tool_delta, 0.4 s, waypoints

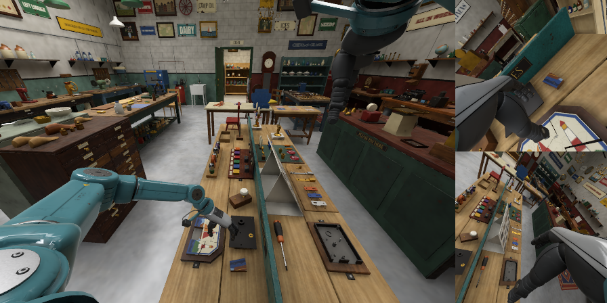R 209 75 313, 0 100 0, 55 0 84, 96, tips 15 -12 123, 21 106 124, 4 106 125. L -23 600 410, -1 100 0, -99 -1 12, 71, tips 15 -4 125, 21 -90 126, 4 -90 125. Base. Camera 664, 0 47 88, 100 0 0

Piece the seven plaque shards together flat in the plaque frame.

R500500500 L532461500500500566501t500501499i500500500m500499501 B500500500
